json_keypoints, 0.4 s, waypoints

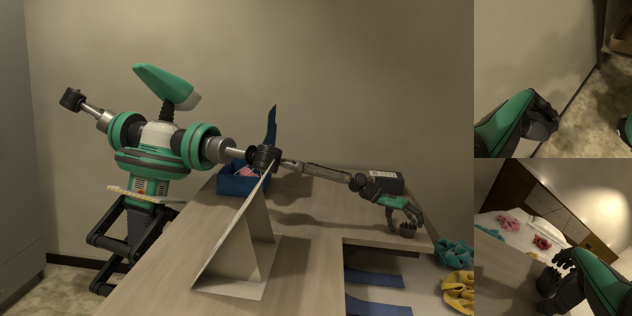R 213 -990 834, 5 -42 -91, 12 -90 42, 78, tips 15 0 124, 21 93 125, 4 94 125, -13 94 121, -27 89 109. L 346 388 758, -30 0 -96, -96 -1 30, 0, tips 14 -42 123, 22 -51 126, 4 -50 126, -12 -51 122, -27 -53 109. Base. Camera -1346 -1222 1462, 83 49 -27, 52 -85 3
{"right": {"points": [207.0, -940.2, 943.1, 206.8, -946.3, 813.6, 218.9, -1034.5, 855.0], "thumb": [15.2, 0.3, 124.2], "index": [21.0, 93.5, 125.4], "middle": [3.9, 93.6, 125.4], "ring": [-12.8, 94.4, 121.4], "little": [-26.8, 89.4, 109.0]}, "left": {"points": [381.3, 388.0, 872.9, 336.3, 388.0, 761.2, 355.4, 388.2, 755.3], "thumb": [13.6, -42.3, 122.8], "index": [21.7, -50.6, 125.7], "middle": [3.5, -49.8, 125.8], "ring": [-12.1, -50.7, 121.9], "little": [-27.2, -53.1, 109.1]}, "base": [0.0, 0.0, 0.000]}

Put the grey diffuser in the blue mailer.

{"right": {"points": [206.9, -941.0, 936.4, 208.7, -962.6, 814.1, 216.7, -1020.3, 841.3], "thumb": [15.3, 18.8, 124.4], "index": [21.0, 79.9, 125.4], "middle": [3.8, 80.2, 125.5], "ring": [-12.8, 73.3, 121.4], "little": [-27.3, 74.6, 109.2]}, "left": {"points": [381.3, 387.7, 873.0, 336.3, 387.8, 761.3, 355.4, 388.0, 755.4], "thumb": [15.4, -44.3, 122.7], "index": [20.9, -48.3, 124.7], "middle": [3.6, -48.9, 125.3]}}
